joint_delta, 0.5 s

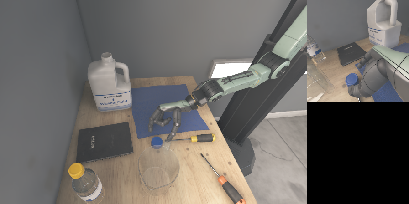R joints 26 10 82 -14 -35 78, 680 -289 48, 72 12 -68, 17 -99 0, 41, tips 19 14 149, 19 97 150, 8 53 90, -14 48 80. Torso joints 801. Camera 999 -117 594, -58 -39 -72, -60 80 5

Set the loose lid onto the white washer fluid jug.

R485533409449551560489t500507500i500491500m500500500r500500500
